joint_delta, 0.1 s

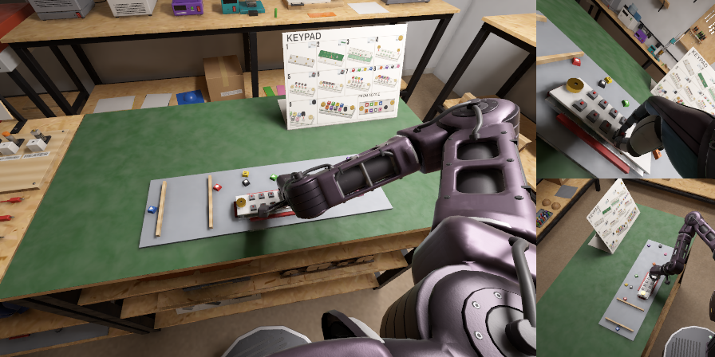R joints 85 61 -119 137 22 -79 108, 406 -200 51, 5 -1 -100, 97 -25 5, 3, tips 13 29 104, 13 51 105, 6 37 54, -9 35 48, -18 35 44. Torso joints 724. Base. Head -24 52. Camera 120 -33 558, 57 -25 -78, -40 -92 0

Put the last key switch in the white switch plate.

R495498499497495501503497t501508498i502491497m500500500r500500500l500499500 B500500500 E501500
